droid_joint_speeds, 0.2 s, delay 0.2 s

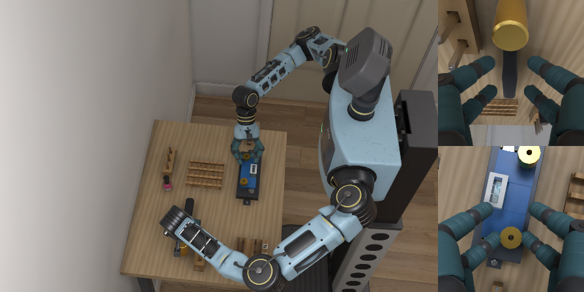R joints 15 58 -45 121 75 -67 33, 329 -137 62, -8 49 -87, 98 17 0, 36, tips 19 -26 131, 19 26 131, -19 18 130, -19 -18 130. L joints 65 41 -83 81 90 -65 -146, 517 149 74, -1 -35 -94, 100 -2 -1, 32, tips 19 24 131, 19 -24 131, -19 -24 131, -19 24 131. Torso joints 780. Base. Camera 357 877 1606, 4 -56 -82, -100 -7 0

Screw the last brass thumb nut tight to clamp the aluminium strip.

[-0.14, 0.07, 0.06, 0.11, -0.20, 0.19, 0.47, 0.68, 0.000, 0.000, 0.000, 0.000, 0.000, 0.000, 0.000, 0.000, 0.000, 0.000, 0.000, 0.000, 0.00, 0.00, 0.00, 0.00, 0.00, 0.00, 0.00, 0.71, 0.000, 0.000, 0.000, 0.000, 0.000, 0.000, 0.000, 0.000, 0.000, 0.000, 0.000, 0.000, 0.000, 0.000, 0.000, 0.00]
